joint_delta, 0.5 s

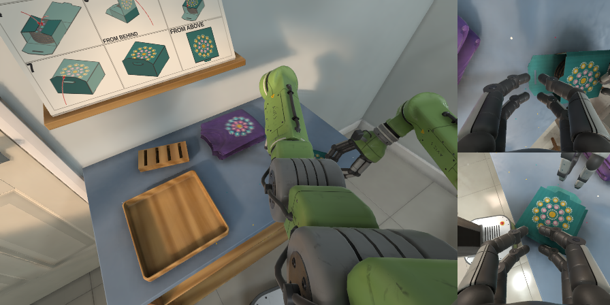R joints 18 -30 57 63 76 -117 32, 420 -154 847, 9 59 -80, 99 -15 1, 15, tips 18 -15 146, 18 16 147, -18 15 147, -18 -16 146. L joints -21 22 23 48 53 -119 110, 528 -31 848, -13 -17 -98, -66 -72 22, 12, tips 19 14 146, 18 -14 146, -18 -14 147, -18 14 147. Torso joints 777. Base. Camera 159 273 1399, 60 -19 -77, -32 -95 -2

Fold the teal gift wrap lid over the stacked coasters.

R499496513487497502499501i500501501m500503501r500500500 L498501494508504493548501t500500500i500500500m500500500r500500500 T498 B500500500
